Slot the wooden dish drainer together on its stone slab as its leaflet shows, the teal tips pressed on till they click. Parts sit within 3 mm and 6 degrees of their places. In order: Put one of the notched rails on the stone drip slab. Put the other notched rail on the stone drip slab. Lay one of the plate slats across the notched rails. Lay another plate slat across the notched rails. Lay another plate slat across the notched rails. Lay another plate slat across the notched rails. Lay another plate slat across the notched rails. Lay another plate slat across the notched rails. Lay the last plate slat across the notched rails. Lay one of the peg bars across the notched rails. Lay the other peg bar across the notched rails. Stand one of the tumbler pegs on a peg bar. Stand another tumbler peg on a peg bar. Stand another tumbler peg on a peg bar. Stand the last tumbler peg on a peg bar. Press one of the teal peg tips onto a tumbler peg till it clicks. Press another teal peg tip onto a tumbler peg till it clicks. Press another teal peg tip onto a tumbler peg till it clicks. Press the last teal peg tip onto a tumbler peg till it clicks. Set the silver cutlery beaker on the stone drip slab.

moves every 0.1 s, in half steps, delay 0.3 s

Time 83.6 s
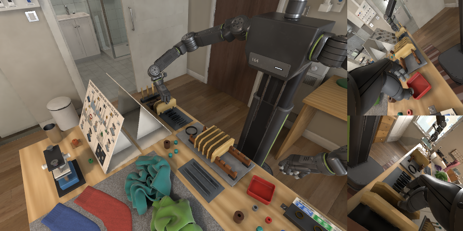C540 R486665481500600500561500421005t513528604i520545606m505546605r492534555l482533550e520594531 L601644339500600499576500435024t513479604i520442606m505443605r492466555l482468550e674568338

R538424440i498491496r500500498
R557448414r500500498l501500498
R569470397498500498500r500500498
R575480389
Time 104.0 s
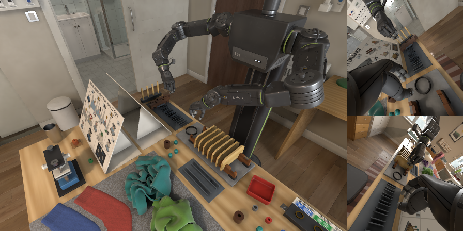C540 R489641479501600500542500409017t513525604i520554605m505554606r492533556l482533550e500585562 L523649430500600500577500436024t513479604i520442606m505443605r492466555l482468550e588577368

B499436502
B499438502
B500441502
L498506492 B500445501
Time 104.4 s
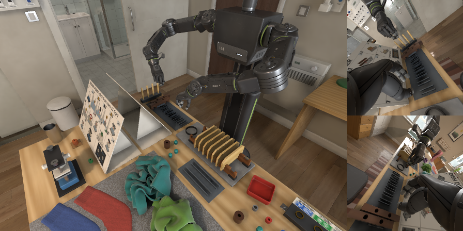C540 R473641501501600500542500409017t513525604i520554605m505554606r492533556l482533550e484585583 L507649452500600500577500436024t513479604i520442606m505443605r492466555l482468550e572577390

B499450501
B499456501
B500463501
B500471501
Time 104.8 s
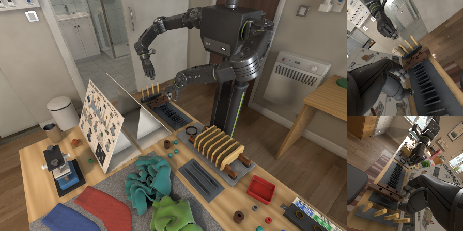C540 R458641519501600500542500409017t513525604i520554605m505554606r492533556l482533550e469585602 L493650470500600500577500436024t513479604i520442606m505443605r492466555l482468550e558577408

B500480500
B500488500
hold
hold
